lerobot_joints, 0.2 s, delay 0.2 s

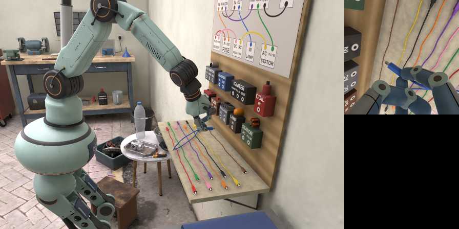R joints 26 27 99 -139 -37 -53, 548 -174 146, 40 19 -90, -91 9 -39, 13, tips 0 28 102, 7 3 144, -7 4 143. Torso joints 280. Base. Camera 329 -1035 547, 9 92 -37, 100 -9 1
{"j1.pos": 25.9, "j2.pos": 26.8, "j3.pos": 98.6, "j4.pos": -139.1, "j5.pos": -37.2, "j6.pos": -53.5, "grip.pos": 9, "thumb_x.pos": 0.0, "thumb_y.pos": 28.1, "thumb_z.pos": 102.3, "index_x.pos": 7.1, "index_y.pos": 3.3, "index_z.pos": 144.0, "middle_x.pos": -6.9, "middle_y.pos": 4.3, "middle_z.pos": 143.3, "t1.pos": 279.7, "forward.pos": 0.0, "left.pos": 0.0, "turn_left.pos": 0.0}

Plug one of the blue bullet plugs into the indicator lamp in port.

{"j1.pos": 22.2, "j2.pos": 33.5, "j3.pos": 87.6, "j4.pos": -143.7, "j5.pos": -41.5, "j6.pos": -52.6, "grip.pos": 0, "thumb_x.pos": 0.0, "thumb_y.pos": 27.5, "thumb_z.pos": 101.9, "index_x.pos": -2.5, "index_y.pos": 3.3, "index_z.pos": 139.7, "middle_x.pos": 3.9, "middle_y.pos": 1.6, "middle_z.pos": 136.4, "t1.pos": 279.7, "forward.pos": -0.1, "left.pos": 0.0, "turn_left.pos": 0.0}
